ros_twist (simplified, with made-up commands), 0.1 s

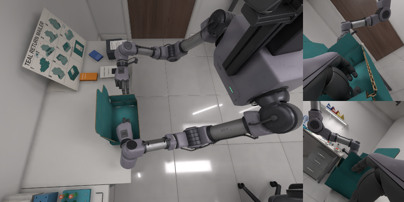R 519 -169 878, 10 57 -81, 14 80 58, 91, tips 15 -8 124, 25 96 127, 5 101 125, -11 40 66, -27 37 59. L 555 26 821, 0 -44 -90, 1 90 -44, 24, tips 16 -30 121, 22 -69 126, 5 -70 125, -11 -40 66, -27 -38 60. Base. Camera 504 262 1667, -13 -39 -91, -97 25 3

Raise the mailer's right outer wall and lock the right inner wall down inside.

right_twist: {linear: {x: 0.011, y: 0.035, z: 0.018}, angular: {x: 0.07, y: -0.03, z: 0.00}}
right_gripper: {position: 0.076}
right_thumb: {thumb_x: 0.001, thumb_y: 0.033, thumb_z: 0.000}
right_index: {index_x: 0.000, index_y: 0.000, index_z: 0.000}
right_middle: {middle_x: 0.000, middle_y: -0.036, middle_z: 0.000}
right_ring: {ring_x: 0.000, ring_y: 0.000, ring_z: 0.000}
right_little: {little_x: 0.000, little_y: 0.000, little_z: 0.000}
left_twist: {linear: {x: 0.000, y: 0.000, z: 0.000}, angular: {x: 0.00, y: 0.00, z: 0.00}}
left_gripper: {position: 0.056}
left_thumb: {thumb_x: 0.000, thumb_y: 0.000, thumb_z: 0.000}
left_index: {index_x: 0.000, index_y: 0.000, index_z: 0.000}
left_middle: {middle_x: 0.000, middle_y: 0.000, middle_z: 0.000}
left_ring: {ring_x: 0.000, ring_y: 0.000, ring_z: 0.000}
left_little: {little_x: 0.000, little_y: 0.000, little_z: 0.000}
cmd_vel: {linear: {x: 0.000, y: 0.000}, angular: {z: 0.00}}
